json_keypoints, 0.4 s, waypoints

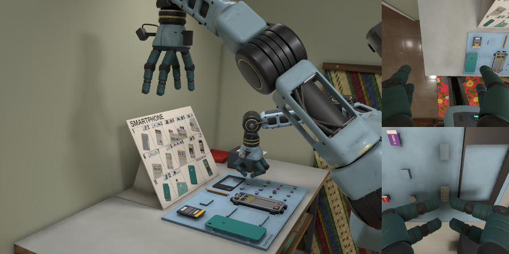R 513 -435 32, 0 -17 -99, 100 0 0, 12, tips 19 -14 109, 19 14 109, -19 14 109, -19 -14 109. L 522 152 410, 0 0 -100, 0 -100 0, 112, tips 19 66 131, 19 -66 131, -19 -66 131, -19 66 131. Base. Camera 80 869 497, 46 -86 -21, -88 -48 5
{"right": {"points": [513.1, -414.9, 150.4, 497.1, -435.3, 32.2, 529.0, -435.2, 32.1], "thumb": [18.6, -13.9, 108.9], "index": [18.6, 14.2, 109.1], "middle": [-18.6, 13.7, 108.8], "ring": [-18.6, -13.8, 109.0]}, "left": {"points": [522.3, 151.5, 530.4, 522.0, 85.8, 410.3, 522.0, 217.5, 410.5], "thumb": [18.6, 66.1, 131.1], "index": [18.6, -66.1, 131.0], "middle": [-18.6, -66.1, 131.0], "ring": [-18.6, 66.1, 131.0]}, "base": [0.0, 0.0, 0.000]}

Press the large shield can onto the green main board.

{"right": {"points": [512.6, -416.6, 130.9, 496.7, -437.1, 12.6, 528.6, -437.0, 12.7], "index": [18.6, 14.3, 109.0], "middle": [-18.6, 13.5, 108.8], "ring": [-18.6, -13.1, 109.1]}, "left": {"points": [522.4, 151.5, 530.1, 522.0, 85.8, 410.1, 522.0, 217.5, 410.2]}, "base": [0.2, 0.0, 0.000]}
